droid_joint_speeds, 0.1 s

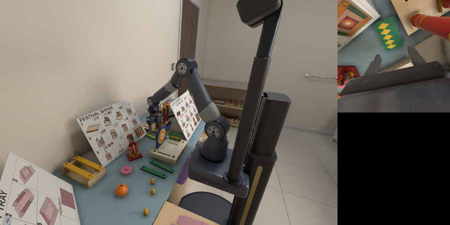R joints 10 41 90 1 53 7, 489 -74 62, -7 3 -100, -31 -95 -1, 72. Torso joints 477. Base. Camera -4 801 632, 37 -84 -39, -91 -42 3

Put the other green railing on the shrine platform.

[0.01, 0.04, 0.03, 0.00, -0.06, -0.01, 0.34, 0.000, 0.000, 0.000, 0.00]
